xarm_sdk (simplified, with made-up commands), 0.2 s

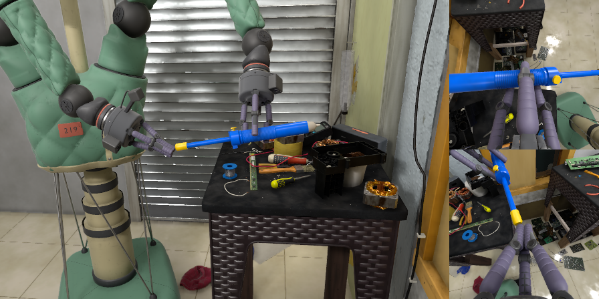R 517 174 169, 47 76 -44, 87 -32 37, 2. L 564 365 197, 62 -26 -74, -2 -95 32, 41. Camera 1351 57 495, -89 27 -37, 30 95 -3
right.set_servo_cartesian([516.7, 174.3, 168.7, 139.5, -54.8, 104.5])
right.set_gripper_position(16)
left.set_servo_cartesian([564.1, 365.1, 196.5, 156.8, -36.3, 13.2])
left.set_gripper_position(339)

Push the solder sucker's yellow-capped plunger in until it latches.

right.set_servo_cartesian([531.5, 223.3, 179.4, 138.6, -55.1, 105.5])
right.set_gripper_position(11)
left.set_servo_cartesian([562.3, 356.2, 192.6, 156.0, -35.8, 13.7])
left.set_gripper_position(259)
